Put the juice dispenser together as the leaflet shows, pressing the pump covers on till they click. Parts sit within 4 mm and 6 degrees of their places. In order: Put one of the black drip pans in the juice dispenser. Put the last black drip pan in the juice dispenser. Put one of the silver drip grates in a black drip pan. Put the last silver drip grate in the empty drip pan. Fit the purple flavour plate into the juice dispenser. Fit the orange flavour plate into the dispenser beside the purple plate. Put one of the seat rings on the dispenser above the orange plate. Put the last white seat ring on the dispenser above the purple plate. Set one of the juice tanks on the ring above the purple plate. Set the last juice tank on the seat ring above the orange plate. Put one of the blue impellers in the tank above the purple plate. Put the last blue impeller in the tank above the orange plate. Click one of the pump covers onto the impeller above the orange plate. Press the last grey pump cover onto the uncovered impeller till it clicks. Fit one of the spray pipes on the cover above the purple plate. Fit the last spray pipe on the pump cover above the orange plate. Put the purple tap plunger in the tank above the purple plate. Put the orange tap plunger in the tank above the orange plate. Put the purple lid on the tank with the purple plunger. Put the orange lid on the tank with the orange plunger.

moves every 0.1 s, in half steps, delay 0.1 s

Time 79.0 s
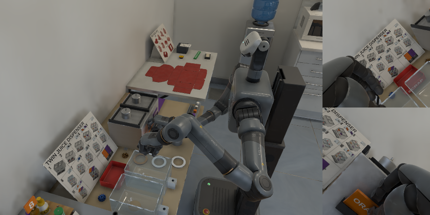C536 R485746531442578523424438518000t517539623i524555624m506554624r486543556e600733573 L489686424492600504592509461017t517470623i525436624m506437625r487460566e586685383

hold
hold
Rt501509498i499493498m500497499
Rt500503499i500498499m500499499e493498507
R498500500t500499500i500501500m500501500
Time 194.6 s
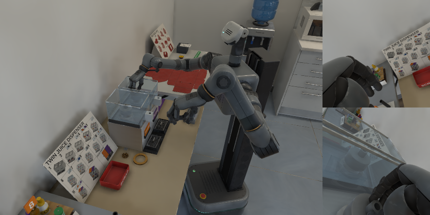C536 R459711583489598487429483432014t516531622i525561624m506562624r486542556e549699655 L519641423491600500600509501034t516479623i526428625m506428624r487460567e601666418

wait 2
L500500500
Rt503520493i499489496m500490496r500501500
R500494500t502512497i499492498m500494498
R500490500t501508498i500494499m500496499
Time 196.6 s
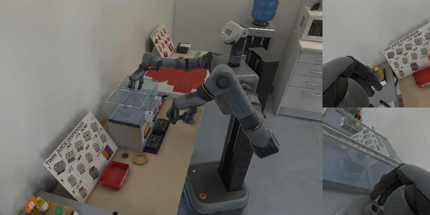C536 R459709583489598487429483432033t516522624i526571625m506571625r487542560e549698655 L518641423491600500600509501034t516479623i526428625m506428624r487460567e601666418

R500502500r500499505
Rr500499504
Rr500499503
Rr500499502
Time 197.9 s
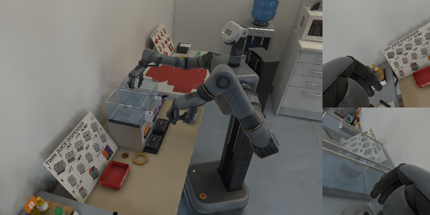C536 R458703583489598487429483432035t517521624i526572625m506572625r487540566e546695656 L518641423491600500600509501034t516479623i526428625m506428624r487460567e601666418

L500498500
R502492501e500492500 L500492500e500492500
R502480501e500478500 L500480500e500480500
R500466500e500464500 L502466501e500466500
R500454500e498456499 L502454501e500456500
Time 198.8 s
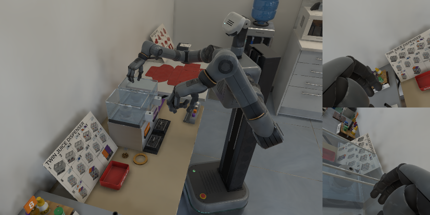C536 R458688583489598487429483432035t517521624i526572625m506572625r487540566e546681656 L518625423491600500600509501034t516479623i526428625m506428624r487460567e601651418

R502460501e500460500 L500460500e500460500
R502460501e500460500 L500460500e500462500
R500460500e500460500 L502462501e500462500
R500460500e500460500 L500460500e500460500
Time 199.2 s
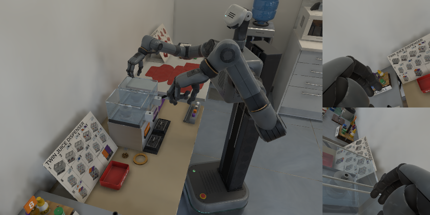C536 R459679583489598487429483432035t517521624i526572625m506572625r487540566e546672656 L518617423491600500600509501034t516479623i526428625m506428624r487460567e601642418

R500462500e500460500 L500462500e500462500
R500466500e502462501 L500466500e500466500
R499476502e504468499 L500476500e502476501
hold
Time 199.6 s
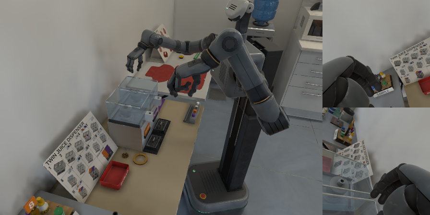C536 R458672584489598487429483432035t517521624i526572625m506572625r487540566e546664656 L518609423491600500600509501034t516479623i526428625m506428624r487460567e601635418

R500498500
hold
hold
hold
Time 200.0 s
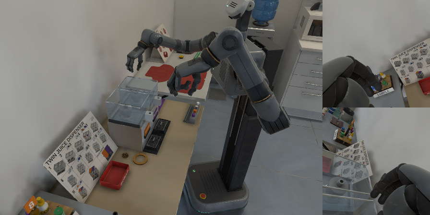C536 R458671584489598487429483432035t517521624i526572625m506572625r487540566e547664656 L518609423491600500600509501034t516479623i526428625m506428624r487460567e601635418

R515504512500494500500 L502498501
R532510527502486501500
R549518542502480499500
R560524554501476498500
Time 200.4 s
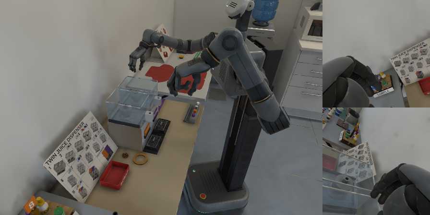C536 R465674589490599487435483425035t517521624i526572625m506572625r487540566e553664659 L518609423491600500600509501034t516479623i526428625m506428624r487460567e601635418

R564532563501474498500
R567538566502472499500
R569540566503472497500
R569542566503472497500
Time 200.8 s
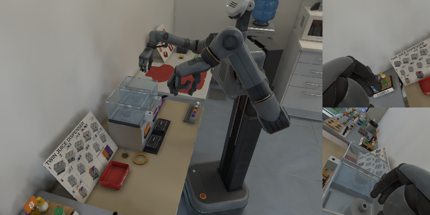C536 R480682603493599486452484414035t517521624i526572625m506572625r487540566e570667663 L518609423491600500600509501034t516479623i526428625m506428624r487460567e601635418

R568542564502470499500
R571544560502468499500
R574546555505466497500
R576548549505466497500
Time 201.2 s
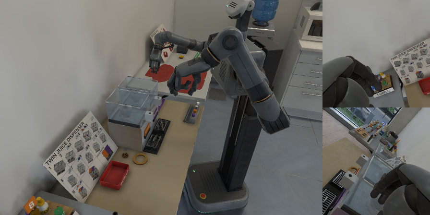C536 R493690615496599486470486406035t517521624i526572625m506572625r487540566e581669663 L518609423491600500600509501034t516479623i526428625m506428624r487460567e601635418

R580550542502468499500
R582554535502472499500
R581556528502478499500
R582558526502482499500
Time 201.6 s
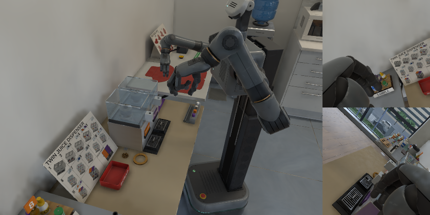C536 R513703624499599488494488401035t517521624i526572625m506572625r487540566e598670661 L518609423491600500600509501034t516479623i526428625m506428624r487460567e601635418

R581560524502486499500
R581562522502488499500
R580562519502488499500
R579564515501486498500
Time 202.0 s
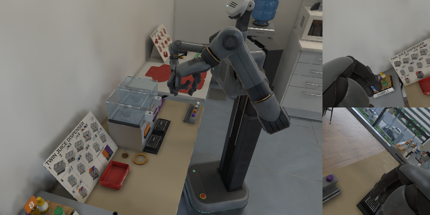C536 R531716629501599489503489401035t517521624i526572625m506572625r487540566e614670656 L518609423491600500600509501034t516479623i526428625m506428624r487460567e601635418

R578566511502484499500
R577566506502484499500
R576566502502482501500
R575568498502478501500
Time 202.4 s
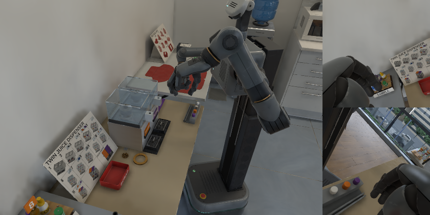C536 R546729631502599490514490402035t517521624i526572625m506572625r487540566e622668652 L518609423491600500600509501034t516479623i526428625m506428624r487460567e601635418

R575568491502474501500
R572568486502470501500
R564562484502470501500
R556554484502472499500
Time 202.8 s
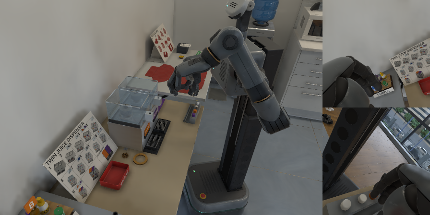C536 R564746628503600492537491407035t517521624i526572625m506572625r487540566e629664649 L518609423491600500600509501034t516479623i526428625m506428624r487460567e601635418

R539540486502478501500
R526526488502486501500
R514512493502494501500
hold
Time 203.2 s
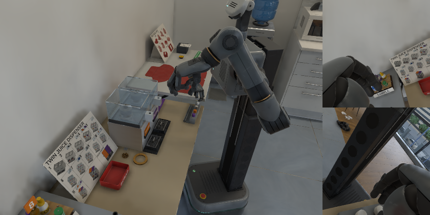C536 R571753626503600494548493412035t517521624i526572625m506572625r487540566e630663649 L518609423491600500600509501034t516479623i526428625m506428624r487460567e601635418

R500500500
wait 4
R499498502
hold
hold
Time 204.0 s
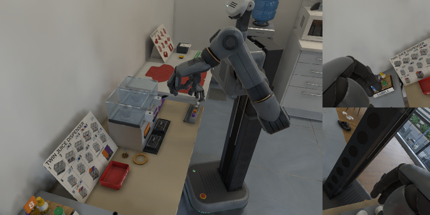C536 R571753626503600494548493412035t517521624i526572625m506572625r487540566e630663649 L518609423491600500600509501034t516479623i526428625m506428624r487460567e601635418

hold
R500514500
R498528499
R498534499
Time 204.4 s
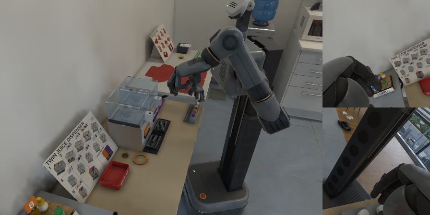C536 R571755626504600494548493412035t517521624i526572625m506572625r487540566e630664649 L518609423491600500600509501034t516479623i526428625m506428624r487460567e601635418

R499534502t500504500i500496500m500496500
R499532502500498500500t500509500i499491500m500490500
R500524500t500504500i500496500m500497500
R500512500t500507498i500496499m500496498r500500499
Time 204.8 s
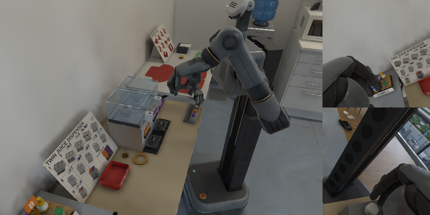C536 R571762626504600493548492413023t517526624i525567625m506566625r487540566e627668649 L518609423491600500600509501034t516479623i526428625m506428624r487460567e601635418

R500504500t500501500i500496500m500496500r500500501
Rt500503500i500495500m500495500
Ri500495500m500496500r500500501
R500498500t500501500i500498500m500499500
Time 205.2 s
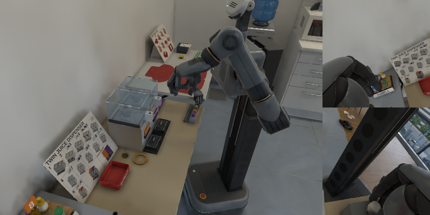C536 R571763626504600494548493413016t517529624i525562625m506562625r487540567e626668649 L518609423491600500600509501034t516479623i526428625m506428624r487460567e601635418

R500486500t501508498i500496499m500496499r500500498
R500470500t501516495i499493497m500493497r500500497
R500458500t502519494i499490497m500491496r500500497
R500454500i499491497r500500497
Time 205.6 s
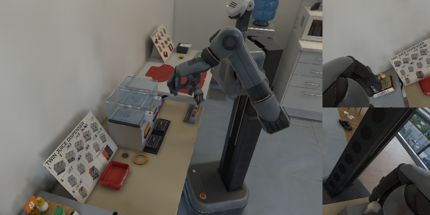C536 R570758626504600494548493413013t517531623i525561625m506560624r487540565e627667649 L518609423491600500600509501034t516479623i526428625m506428624r487460567e601635418

R500460500t502515496r500500497
R500472500t501512497i499492498m500494498r500500497
R500484500r500500497
Rr500500497
